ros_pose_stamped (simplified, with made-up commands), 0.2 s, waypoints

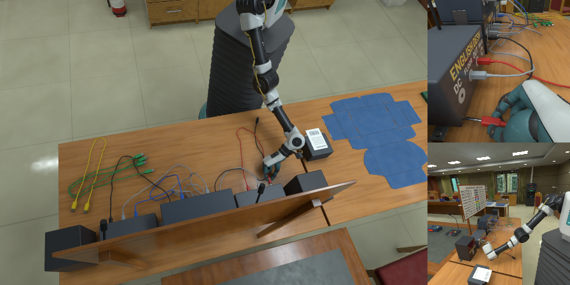R 483 -525 14, 40 -47 -79, -76 -65 0, 1, tips 17 35 124, 18 58 126, 6 44 65, -9 41 58, -21 41 53. Base. Camera 455 -1094 1231, -22 40 -89, 79 61 8
pose: {position: {x: 0.4833, y: -0.5246, z: 0.0137}, orientation: {x: 0.857, y: -0.398, z: 0.296, w: 0.138}}
gripper: {position: 0.0010}
thumb: {thumb_x: 0.0166, thumb_y: 0.0352, thumb_z: 0.1244}
index: {index_x: 0.0183, index_y: 0.0582, index_z: 0.1258}
middle: {middle_x: 0.0064, middle_y: 0.0442, middle_z: 0.0654}
ring: {ring_x: -0.0095, ring_y: 0.0409, ring_z: 0.0579}
little: {little_x: -0.0212, little_y: 0.0406, little_z: 0.0527}
base: {forward: 0.0000, left: 0.0000, turn_left: 0.000}

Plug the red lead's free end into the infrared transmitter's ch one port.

pose: {position: {x: 0.4438, y: -0.4943, z: 0.0233}, orientation: {x: 0.856, y: -0.400, z: 0.296, w: 0.138}}
gripper: {position: 0.0000}
thumb: {thumb_x: 0.0173, thumb_y: 0.0537, thumb_z: 0.1177}
index: {index_x: 0.0192, index_y: 0.0402, index_z: 0.1182}
middle: {middle_x: 0.0064, middle_y: 0.0452, middle_z: 0.0626}
ring: {ring_x: -0.0105, ring_y: 0.0419, ring_z: 0.0565}
little: {little_x: -0.0213, little_y: 0.0419, little_z: 0.0504}
base: {forward: 0.0006, left: -0.0001, turn_left: 0.000}
